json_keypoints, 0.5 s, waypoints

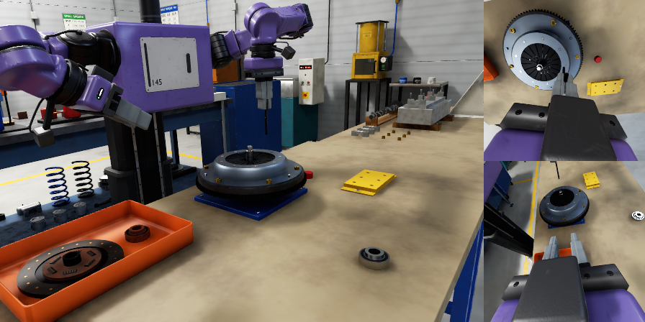R 426 -320 264, -4 85 -53, 100 5 0, 26. L 398 89 240, -1 1 -100, 30 95 0, 5. Base. Camera 994 -668 361, -65 71 -28, 75 66 -5
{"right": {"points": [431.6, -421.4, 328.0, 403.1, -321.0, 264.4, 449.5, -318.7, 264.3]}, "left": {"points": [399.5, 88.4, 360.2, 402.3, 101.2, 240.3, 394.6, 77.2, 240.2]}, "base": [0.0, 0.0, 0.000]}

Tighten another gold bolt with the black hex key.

{"right": {"points": [431.9, -422.3, 327.8, 403.4, -321.8, 264.3, 449.8, -319.5, 264.2]}, "left": {"points": [403.2, -94.2, 352.6, 402.2, -83.9, 232.6, 402.6, -103.9, 232.6]}, "base": [-0.1, 0.0, 0.000]}
